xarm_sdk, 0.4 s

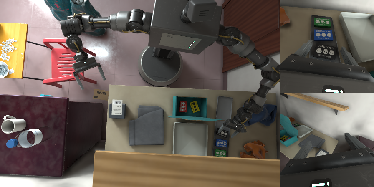R 464 -421 448, 81 53 -23, 58 -72 38, 110. L 642 515 62, 78 -16 -60, -20 -98 0, 93. Base. Camera 536 -162 1235, -7 -1 -100, -17 99 0
right.set_servo_cartesian([464.2, -420.9, 447.6, 121.0, -63.5, 94.9])
right.set_gripper_position(850)
left.set_servo_cartesian([642.5, 514.7, 62.2, -179.8, -53.1, -11.7])
left.set_gripper_position(721)
base.move(0.0, 0.0, 0.0)

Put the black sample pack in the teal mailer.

right.set_servo_cartesian([463.8, -420.9, 447.8, 121.0, -63.5, 94.9])
left.set_servo_cartesian([641.9, 515.5, 23.8, -179.8, -53.1, -11.2])
